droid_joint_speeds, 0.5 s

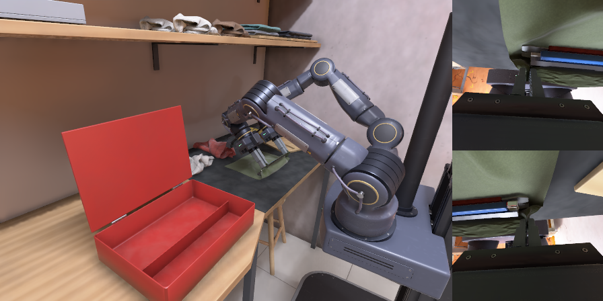R joints 1 52 7 77 -13 98 22, 414 -168 52, -71 6 -71, -8 -100 0, 3. L joints -11 68 20 61 -15 104 35, 429 12 52, -70 5 -71, -7 -100 0, 7. Torso joints 441. Base. Camera 57 845 471, 51 -77 -38, -83 -56 2

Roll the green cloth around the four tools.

[0.01, 0.06, 0.00, -0.10, 0.01, 0.09, -0.01, 0.95, 0.00, 0.06, 0.00, -0.11, 0.01, 0.09, -0.02, 0.95, 0.000, 0.000, 0.000, 0.000]
